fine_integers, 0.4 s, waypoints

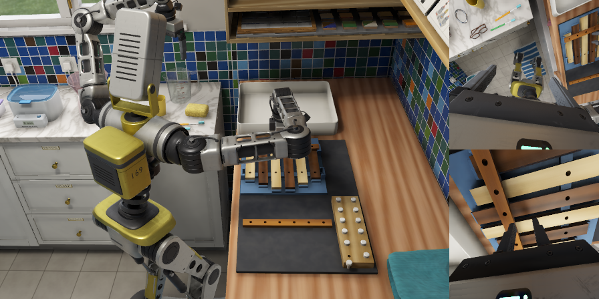R 466 -260 85, 0 0 -100, -82 -57 0, 35. L 323 112 427, 0 0 -100, 0 -100 0, 110. Base. Camera -727 -1005 1132, 61 52 -60, 62 -78 -6
46557,-25968,8538,-27827,14532,-50,3454,32254,11162,42692,31411,-3,-22,11000,0,0,0

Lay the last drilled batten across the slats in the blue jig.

33349,-35599,8946,-27840,14674,-7,3669,32238,11137,42703,31416,-4,-12,11000,-6,-4,1
